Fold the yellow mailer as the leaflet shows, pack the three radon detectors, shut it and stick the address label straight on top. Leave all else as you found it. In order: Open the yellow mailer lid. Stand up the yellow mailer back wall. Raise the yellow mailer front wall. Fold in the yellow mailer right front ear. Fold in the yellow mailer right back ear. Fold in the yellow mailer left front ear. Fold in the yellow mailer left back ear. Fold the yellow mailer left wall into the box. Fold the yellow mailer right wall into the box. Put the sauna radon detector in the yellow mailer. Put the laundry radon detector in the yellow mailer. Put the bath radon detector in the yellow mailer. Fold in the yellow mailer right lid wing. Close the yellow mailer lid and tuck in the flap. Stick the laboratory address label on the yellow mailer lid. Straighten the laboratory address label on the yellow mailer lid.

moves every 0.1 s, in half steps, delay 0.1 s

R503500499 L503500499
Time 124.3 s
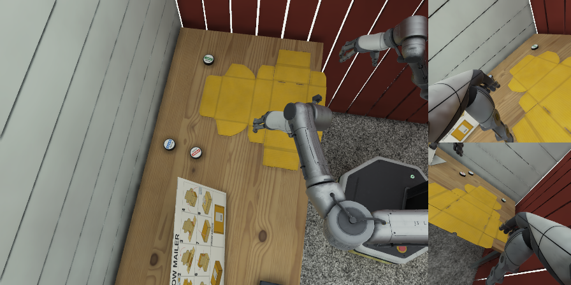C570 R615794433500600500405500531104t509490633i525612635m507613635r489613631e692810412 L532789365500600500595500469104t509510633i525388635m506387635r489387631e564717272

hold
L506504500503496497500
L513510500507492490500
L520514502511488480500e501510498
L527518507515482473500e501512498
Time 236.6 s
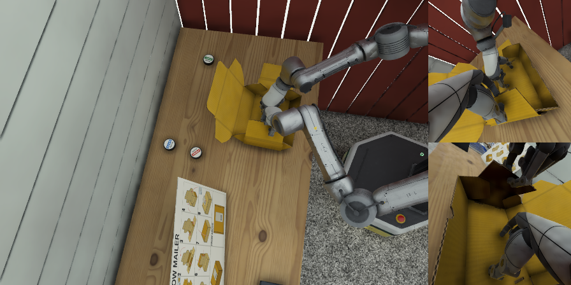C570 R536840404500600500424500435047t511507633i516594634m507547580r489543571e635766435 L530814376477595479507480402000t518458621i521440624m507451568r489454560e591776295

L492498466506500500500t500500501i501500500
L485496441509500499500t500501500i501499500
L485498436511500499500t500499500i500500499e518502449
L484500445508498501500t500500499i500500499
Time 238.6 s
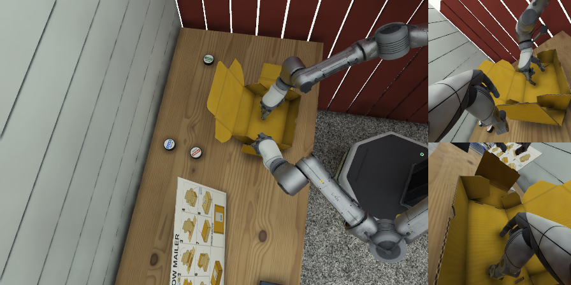C570 R536840404499600500425500434047t511507633i516594635m507547580r489543571e636766435 L521803350473593525532534411019t516474622i517424623m507453580r489456571e611783268

R511498506
R513466506 L499502502
R511434506500506500500t500503500
R509416505500514500500t499493500i500506500
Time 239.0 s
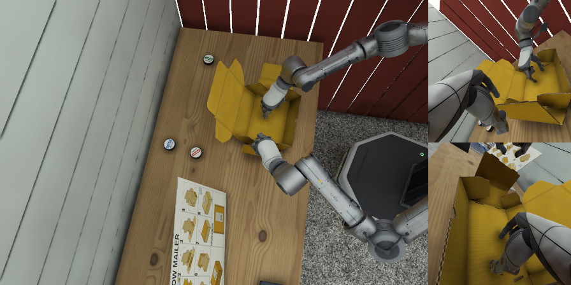C570 R536836405500600500424500435032t513518633i517584635m507547580r489543571e638768443 L520803350473593525532533411019t516474622i517424624m507453580r489456571e611783268

R506422508500524500500t498491500i499509500
R502430513498530499500 L503502503500498500500t500501500
R501440515498534499500 L507502517502488494500
R501448517498536499500 L512500533503476490500i500499500
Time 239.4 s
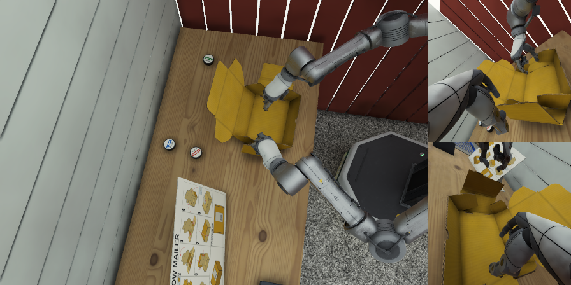C570 R537820407500600500414500449044t512509634i516593635m507547580r489543571e641768451 L520803350473593525534533412020t516475622i517424624m507453580r489456571e612785269

R502464520498536499500i500501500 L514498540504470489500
R501478523498536499500 L514498542504470489500t500501500i500499500
R500490525496534499500 L516500543504470489500
R502496526496534501500 L516500541504470489500t500501500i500499500
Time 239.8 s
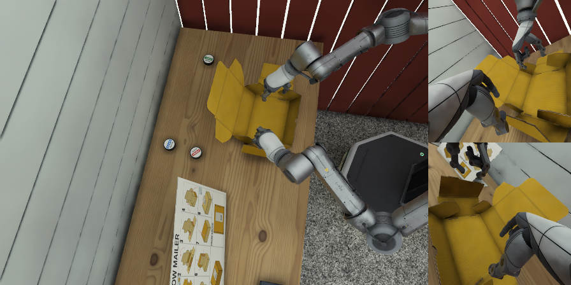C570 R537813411501600498404500474046t512508634i516593635m507547580r489543571e642770452 L523803358476595522554532422021t515475622i517423624m507453580r489456571e613792278

R501500530496534501500 L514498540504468489500
R501502530496534499500e506508500 L514498540504468489500t500501500i500499500
R501504530496534499500 L514500540504470489500
R502504528496536499500 L514500540504470489500t500501500i500499500
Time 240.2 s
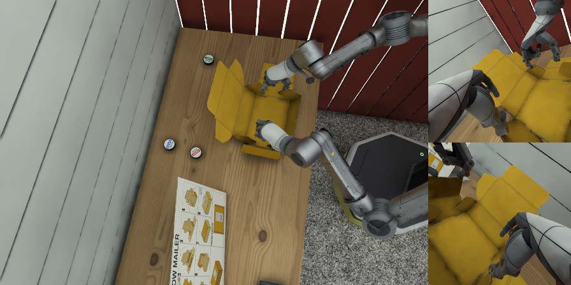C570 R537813417500600494400500498046t512508634i516594635m507547580r489543571e644772452 L526803366480596521573528438023t515476622i517422624m507453580r489456571e615798291

R502504528496536499500 L515500538504472489500
R502504526497532501500 L514498536503474490500
R501504517497520501500 L508500521502484494500
hold
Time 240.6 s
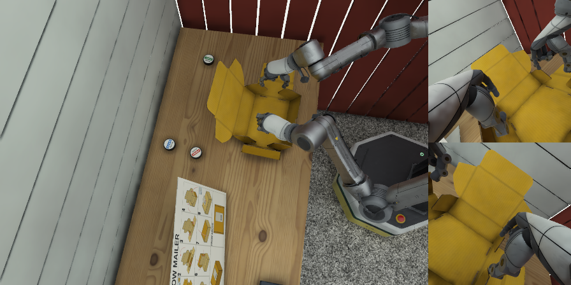C570 R536814422499600491402501522046t512508634i516594635m507547580r489543571e645774451 L528803374484597520585524454024t515477622i517421624m507453580r489456571e616802302

R503500499 L502500501
hold
hold
hold
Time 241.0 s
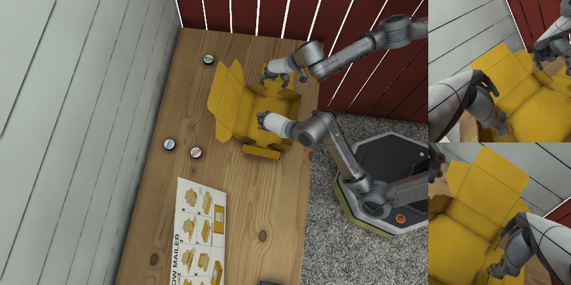C570 R536814422499600491403501523046t512508634i516594635m507547580r489543571e645775451 L528803374484597520586523455024t515477622i517421624m507453580r489456571e616802302

R504498501 L504500499
hold
hold
hold
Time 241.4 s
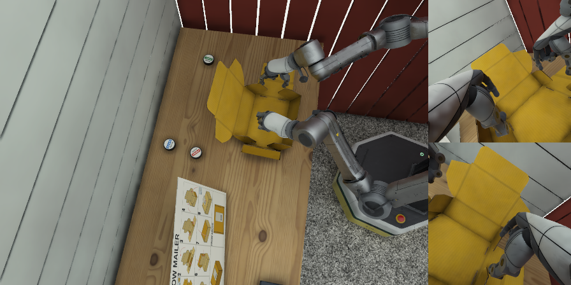C570 R537814423499600491403501523046t512508634i516594635m507547580r489543571e645775451 L528803374484597520586524454024t515477622i517421624m507453580r489456571e616802302

hold
Rt499494500i501508498m499501505r500500501
Rt497479498i503525493m498513523r499501513
Rt495465492i506535487m498548540r498525542
Rt495461482i507537480m500577530r497574545
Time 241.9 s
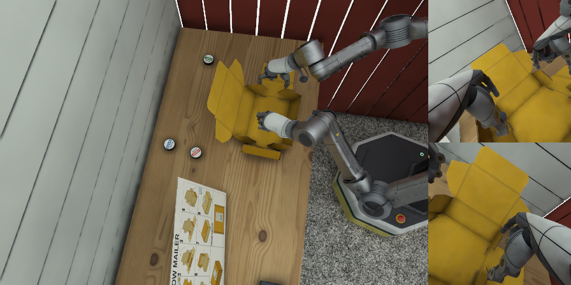C570 R537814423499600491403501523086t509488632i519618628m505562607r488546591e645775451 L528803374484597520586524454024t515477622i517421624m507453580r489456571e616802302

Rt497474485m502579506r499590523
Rt499487489i503513490m502549491r502567496
Rt500496495
Rm500506496r501512492
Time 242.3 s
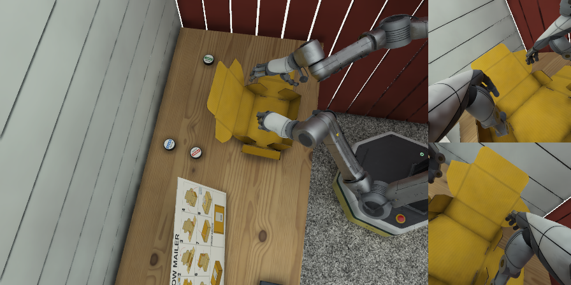C570 R537814423499600491403501523104t506462616i525642612m506641614r488636613e645775451 L528803374484597520586524454024t515477622i517421624m507453580r489456571e616802302

R502502501t500500499i500498502m500499501r500504498
R502510501t500502501i500499501m500499501
R501520498t499505504i500497503m500497502r500497503
R501526498t500502501i500497502m500498502r500498502
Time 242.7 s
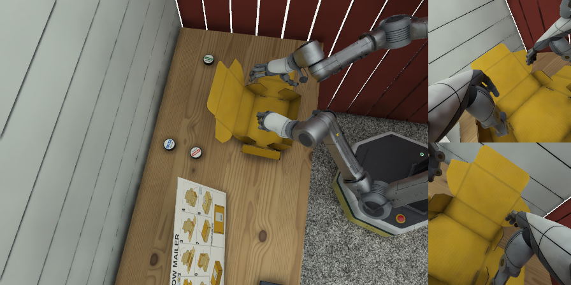C570 R536816422499600491403501523104t506463617i525641613m506640614r489640612e645775450 L528803374484597520586524454024t515477622i517421624m507453580r489456571e616802302

R499528497t500501501i500499501m500500501r500497503
R500526500t499505503i500498502m500499501
R502524501t500501501i500498503m500498503
R503522499t500501501i500499501m500499501
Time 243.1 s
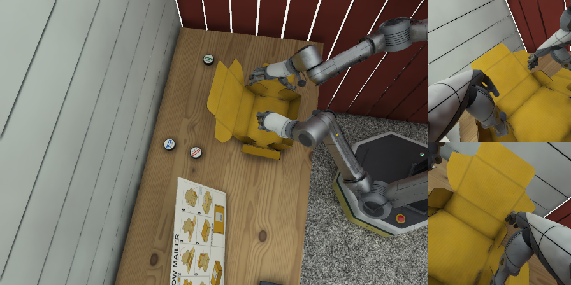C570 R536822422499600491403501523104t506467619i525638616m506639616r489637614e646777448 L528803374484597520586524454024t515477622i517421624m507453580r489456571e616802302

R503520499t499505503i500497502m500497502
R503512499t500499499i500498501m500498501
hold
Rm500499501
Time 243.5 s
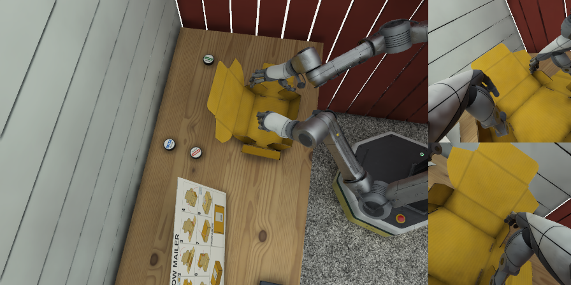C570 R536824422499600491403501523104t506465618i525636618m506637618r489637615e646777447 L528803374484597520586524454024t515477622i517421624m507453580r489456571e616802302

hold
Rt500502501i500499501m501500500r500499501
R503500499m500499500r500496504
R503498499t499505504i500498501m500498501r500495504
R503498499t499505503
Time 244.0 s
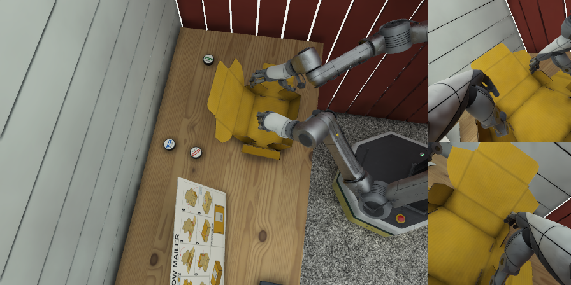C570 R536824422499600491403501523104t506466618i525635619m506637618r489633618e646777447 L528803374484597520586524454024t515477622i517421624m507453580r489456571e616802302

R503498499501500503500t499505503i500498501r500498502
R504498499t499505503i500498502m500497502
R504498501t499504503r500498502
R504498501t499504502
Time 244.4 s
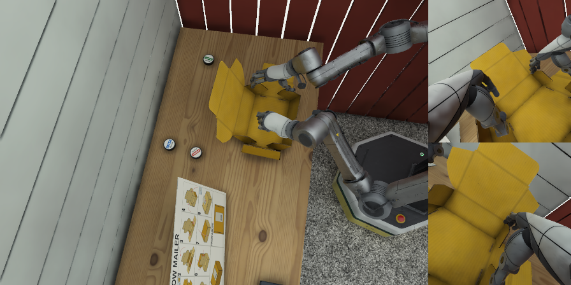C570 R536824422498600492403500523104t507470621i524632621m506634620r489631620e646777448 L528803374484597520586524454024t515477622i517421624m507453580r489456571e616802302

Rt499504502i500499501m500498502r500498501
R503498499t499503502i500499501
Rt499503502r500499501
R504498501501500503500t499502502i500499501r500499501
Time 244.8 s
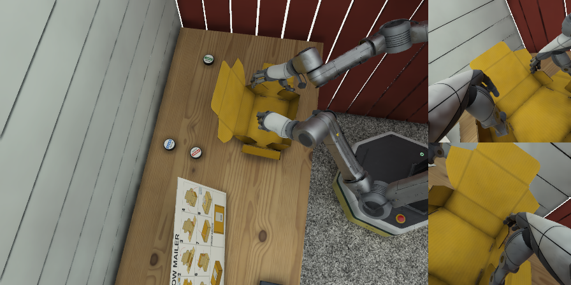C570 R536823422498600492403500523104t507472623i524631622m506633621r489629621e646777448 L528803374484597520586524454024t515477622i517421624m507453580r489456571e616802302

R504498501t499502502i500499501m500498501
R504498501t499502502i500498501
R503498499499500502500t499504502i500498501m500498501r500499501
Rt499504503i500497501
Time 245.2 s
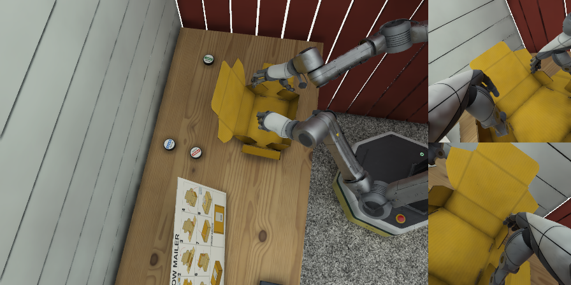C570 R537823422497600492403499523104t507474625i524629623m506631622r489628622e647778448 L528803374484597520586524454024t515477622i517421624m507453580r489456571e616802302

R504498501t499505503m500498501
R504500501t499505503i500498501
Rt498506503i500498502m500498501
Rt498507503i500497502r500499500
